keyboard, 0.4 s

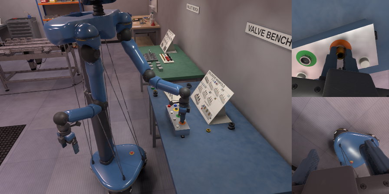R -480 845 830, 0 100 0, -88 0 48, 94. L 238 870 1110, 0 100 0, -37 0 -93, 17. Base. Camera 959, -2 52 86, 100 3 0

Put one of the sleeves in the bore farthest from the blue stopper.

L> f8 x17
